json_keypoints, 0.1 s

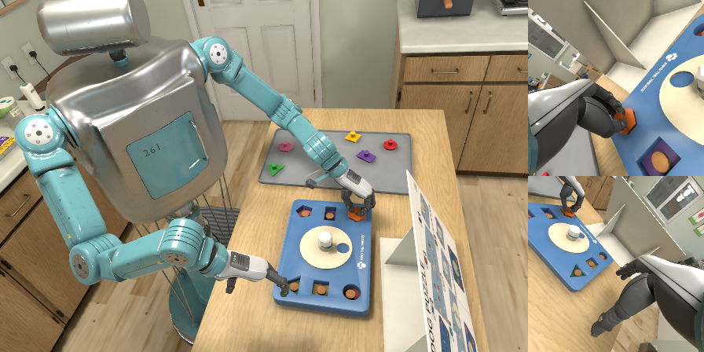R 542 -74 162, 0 0 -100, 70 71 0, 96, tips 15 -12 123, 21 106 124, 4 106 125. L 510 319 55, 2 1 -100, -91 -42 -2, 7, tips 16 -34 123, 24 -57 125, 7 -57 125. Base. Camera 931 -263 883, -60 41 -68, 66 74 -14
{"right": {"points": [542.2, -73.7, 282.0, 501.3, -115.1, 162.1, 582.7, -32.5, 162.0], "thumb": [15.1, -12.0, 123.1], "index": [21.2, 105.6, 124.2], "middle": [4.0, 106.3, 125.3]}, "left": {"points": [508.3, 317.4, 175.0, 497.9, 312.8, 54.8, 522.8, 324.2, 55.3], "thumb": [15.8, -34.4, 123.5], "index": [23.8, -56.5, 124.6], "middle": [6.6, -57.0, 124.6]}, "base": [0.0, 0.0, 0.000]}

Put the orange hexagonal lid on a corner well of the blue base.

{"right": {"points": [542.3, -73.5, 282.0, 501.4, -115.0, 162.1, 582.8, -32.3, 161.9], "thumb": [15.0, -12.0, 123.1]}, "left": {"points": [508.6, 317.1, 168.1, 501.1, 314.9, 47.9, 519.2, 323.2, 48.3], "thumb": [16.3, -47.9, 118.9], "index": [22.3, -49.9, 122.1], "middle": [6.1, -50.6, 121.7]}, "base": [-0.1, 0.1, 0.000]}
